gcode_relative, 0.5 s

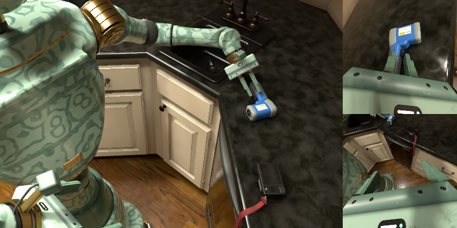R 404 -88 315, 6 73 -68, 100 -3 6, 110. L 341 623 43, 77 -17 -61, -55 -67 -51, 22. Camera 673 -179 836, -45 49 -75, 74 67 0

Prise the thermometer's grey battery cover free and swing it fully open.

T2 G91 G1 X-2.7 Y-2.6 Z-3.2 A0.0 B0.0 C0.0 S21.6
